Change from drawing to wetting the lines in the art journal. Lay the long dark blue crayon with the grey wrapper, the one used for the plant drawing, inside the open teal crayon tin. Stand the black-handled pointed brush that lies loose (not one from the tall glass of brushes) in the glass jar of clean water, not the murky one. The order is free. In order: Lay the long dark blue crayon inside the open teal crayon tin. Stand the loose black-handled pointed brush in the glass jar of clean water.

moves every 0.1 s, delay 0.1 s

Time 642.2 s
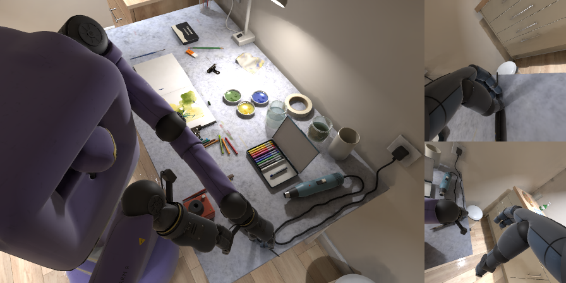C556 R502660291499600499596500470083t517489604i526592607m507592607e448634231 L544730309500600500404500528012t517474606i526446606m507446606e475672375

hold
hold
L499499501
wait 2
L501500499501496501500t500494500i500505500m500505500
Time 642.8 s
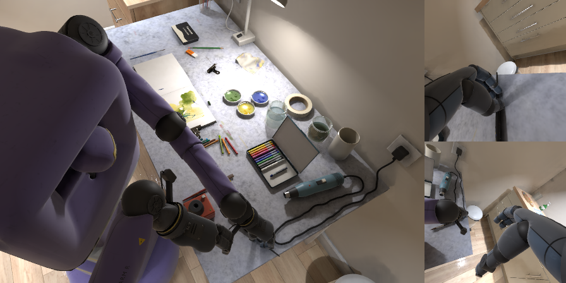C556 R502660291499600499596500470083t517489604i526592607m507592607e448634231 L544730309500600500404500528012t517474606i526446606m507446606e475672375

L503500498501492501500e506489488
L503500499500494500500t500493499i500505500m500505500
L503500501t500493499i500505500m500505500e505492496
Li500505500m500505500e504493497
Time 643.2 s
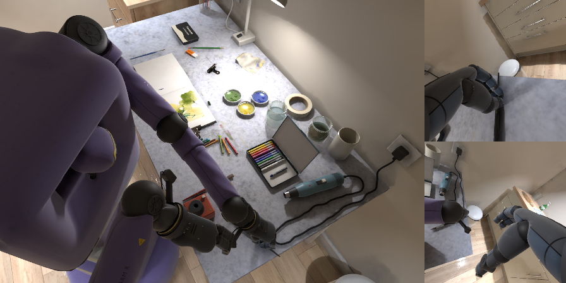C556 R502660291500600500596500470083t517489604i526592607m507592607e448634231 L545730308500600500402500521001t517468606i526452606m507452606e477669372

Lt500497499i500501500m500501500
Lt500491497i500505497m500503498
Lt501486495i500509496m500505498
Lt501485494i500510495m500505498
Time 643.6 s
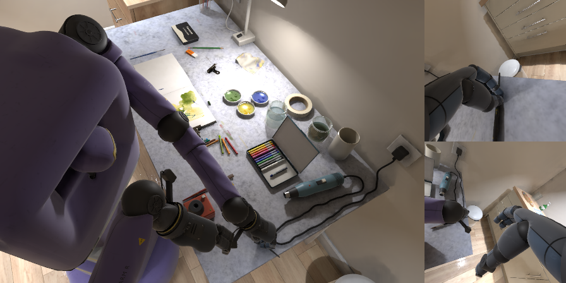C556 R502660291499600499596500470083t517489604i526592607m507592607e448634231 L545730308500600500402500521000t518464605i526455606m507455606e478668372

hold
L499497501
L499493501
L498485501
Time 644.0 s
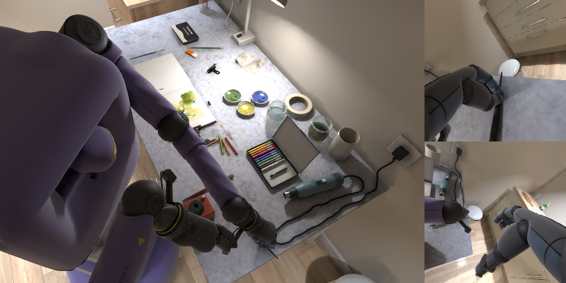C556 R502660291499600500596500470083t517489604i526592607m507592607e448634231 L545730308500600500402500521000t519463605i526455606m507455606e478668373

L498479501e507497507
L499476501
L499477501
L499485500
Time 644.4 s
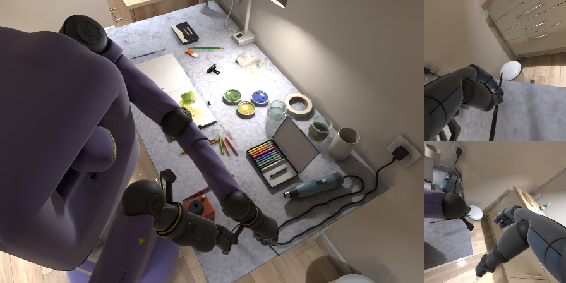C556 R502660291499600499596500470083t517489604i526592607m507592607e448634231 L545721308500600500402500521000t519463605i526455606m507455606e480668376

L499494501
hold
hold
L502491510498499498500
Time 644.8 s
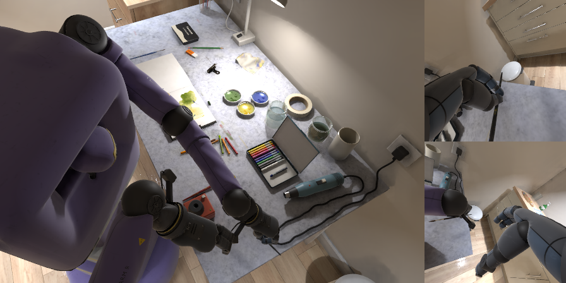C556 R502660291499600499596500470083t517489604i526592607m507592607e448634231 L545719308500600500402500521000t519463605i526455606m507455606e481667377

L505482522496497494500
L508475534495495491500
L510470540493494490500
L511468544492494489500
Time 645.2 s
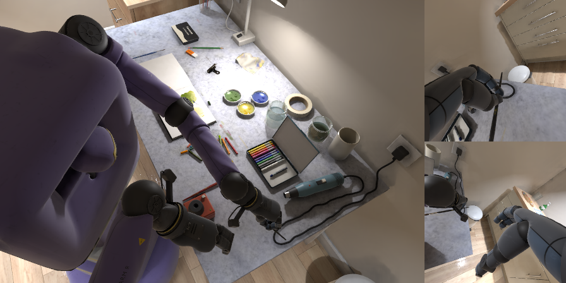C556 R502660291499600500596500470083t517489604i526592607m507592607e448634231 L549711319510599494402511515000t519463605i526455606m507455606e481670388

L511469545492494488500e498503546
L511470545493494488500
L512471545493494488500
L512474545492494489500
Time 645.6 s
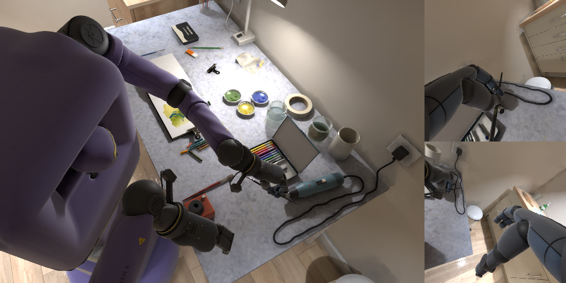C556 R502660291499600500596500470083t517489604i526592607m507592607e448634231 L555697338529595485405530504000t519463605i526455606m507455606e479673408

L512475546492495489500
L513476547492494488500e489495536
L513478548493494488500
L514480548493494488500
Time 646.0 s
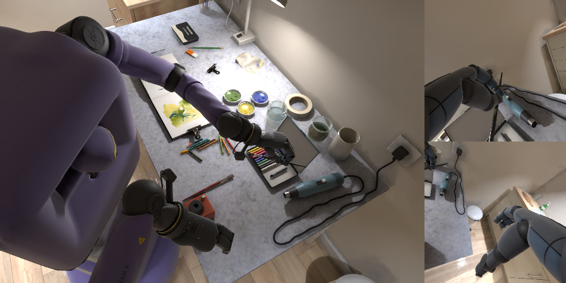C556 R502660291499600499596500470083t517489604i526592607m507592607e448634231 L561687359547585477412546491000t519463605i526455606m507455606e474672425

L514482548492494488500
L514484549492494488500
L514485550492494488500e485497520
L514487550493494488500e486498516
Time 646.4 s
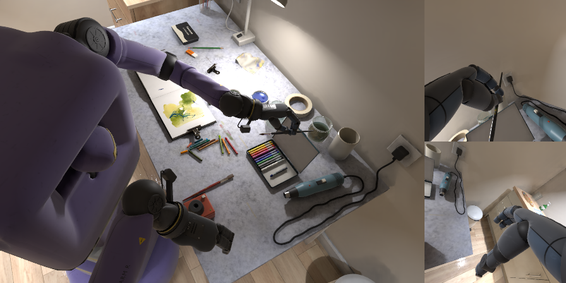C556 R502660291499600499596500470083t517489604i526592607m507592607e448634231 L568679381563573473422559477000t518463605i526455606m507455606e467670437

L515489550493494488500e486504508
L515492551492494488500e487509500
L515494550492494488500e489513493
L513495546493494489500
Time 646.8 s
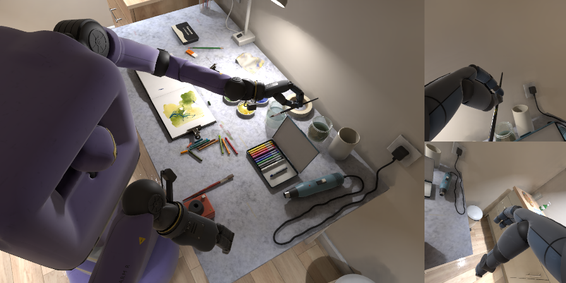C556 R502660291499600499596500470083t517489604i526592607m507592607e448634231 L575675404577557471437568464000t518463605i526455606m507455606e460671442

L511497539494495491500
L509498531496496493500
L506499523497496495500
L502499511
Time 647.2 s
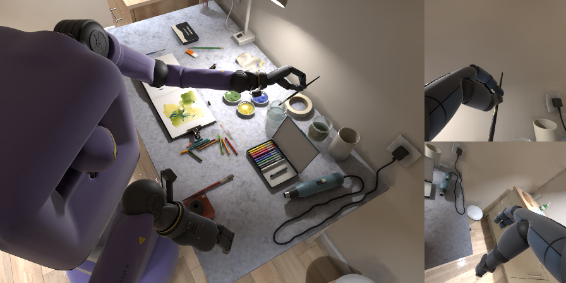C556 R502660291499600499596500470083t517489604i526592607m507592607e448634231 L580675420585545472448572455000t518463605i526455606m507455606e458677436

L500498502
L499497500500500499500
hold
hold
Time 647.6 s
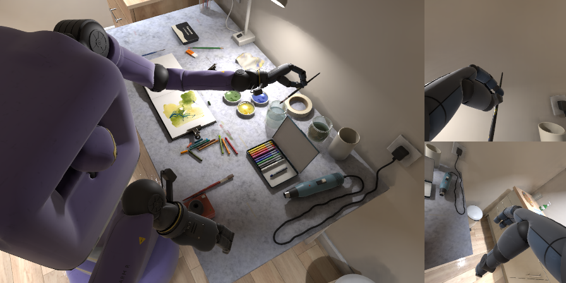C556 R502660291499600499596500470083t517489604i526592607m507592607e448634231 L581675422586543473449572453000t518463605i526455606m507455606e458679432

hold
hold
hold
L499498498
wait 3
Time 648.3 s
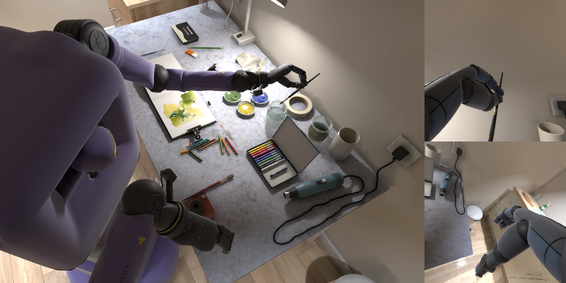C556 R502660291499600499596500470083t517489604i526592607m507592607e448634231 L581675421586543473449572453000t518463605i526455606m507455606e458679432

L498505500
L497513500
L495521501
L494525503
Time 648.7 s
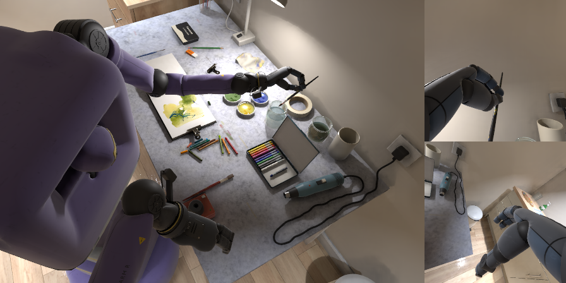C556 R502660291499600499596500470083t517489604i526592607m507592607e448634231 L580679421586543473449572453000t518463605i526455606m507455606e457682429

L493528504
L492529504500499500500
L492527503
L493523503
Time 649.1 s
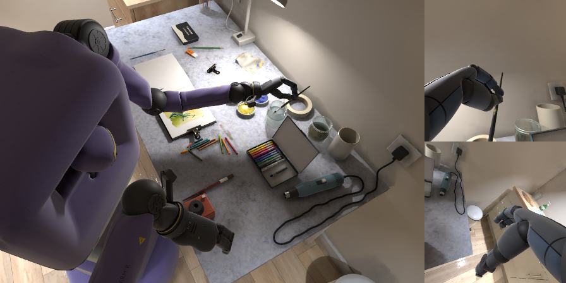C556 R502660291499600499596500470083t517489604i526592607m507592607e448634231 L578692422586543473449572453000t518463605i526455606m507455606e456687413

L495518502
L496512501
L497507501
L498504501
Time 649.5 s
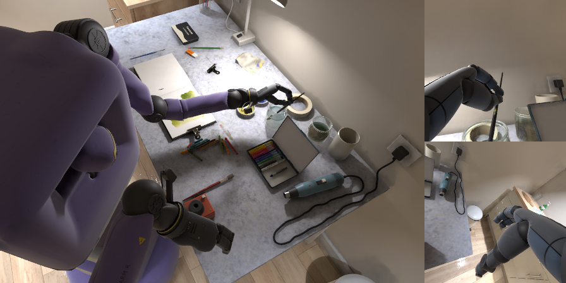C556 R502660291499600499596500470083t517489604i526592607m507592607e448634231 L576700423586543472449572453000t518463605i526455606m507455606e457688405

hold
hold
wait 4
L499498501501500500500
hold
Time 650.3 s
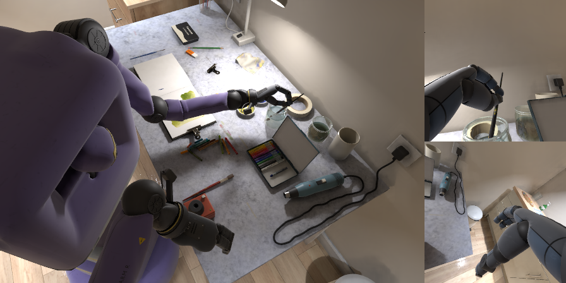C556 R502660291499600499596500470083t517489604i526592607m507592607e448634231 L576701423586543473449572453000t518463605i526455606m507455606e457688404

L499498500500500500500
hold
Lt500488495i500508496
L498498499t499496498i500501498m500497500
L498499499t498512501i500487501m500490501
Lt498523501i500482501m500480501
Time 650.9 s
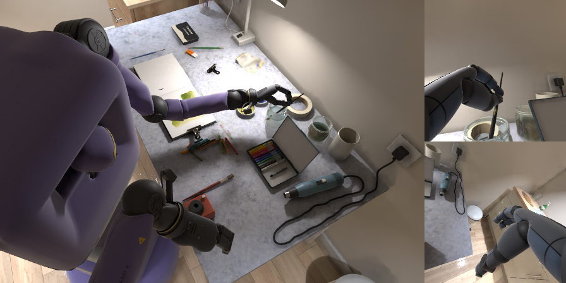C556 R502660291499600499596500470083t517489604i526592607m507592607e448634231 L576701423586543473449572453000t518463605i526455606m507455606e457688405

Lt499523501i500480501
Lm500487500
hold
hold
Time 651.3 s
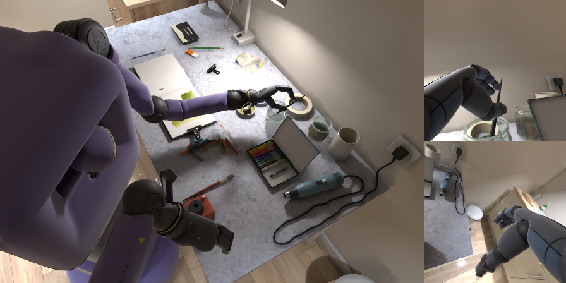C556 R502660291499600499596500470083t517489604i526592607m507592607e448634231 L576702423586543473449572453034t517485606i526435607m507435607e457688404

hold
hold
hold
L498499499
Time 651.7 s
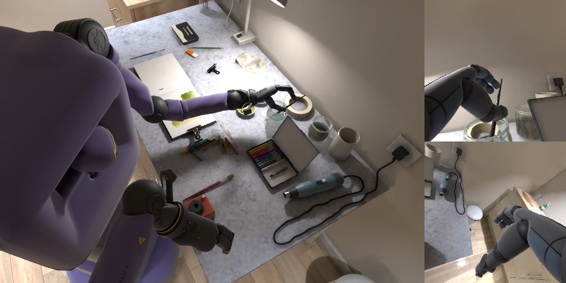C556 R502660291499600499596500470083t517489604i526592607m507592607e448634231 L576702423586543473449572453039t517487605i526432607m507432607e457688404

L497500499
L497500499
L498500499
L498500498
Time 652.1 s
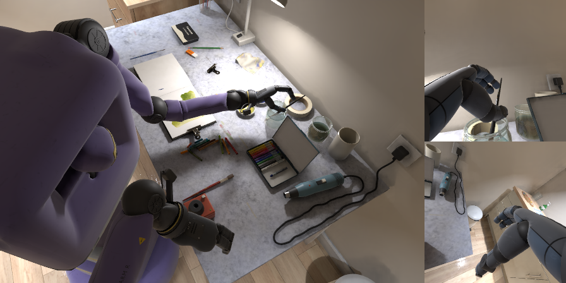C556 R502660291499600499596500470083t517489604i526592607m507592607e448634231 L575702423586543473449572453039t517487605i526432607m507432607e457688404

L497500498
L495499499e499501496
L493497501e496502498
L490493502
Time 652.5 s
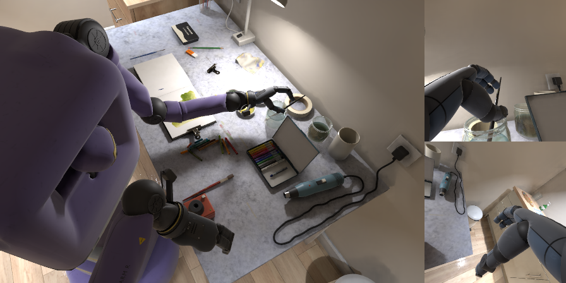C556 R502660291499600499596500470083t517489604i526592607m507592607e448634231 L574703422586543473449572453039t517487605i526432607m507432607e456689403

L487489504
L480484506
L474480507
L470476508
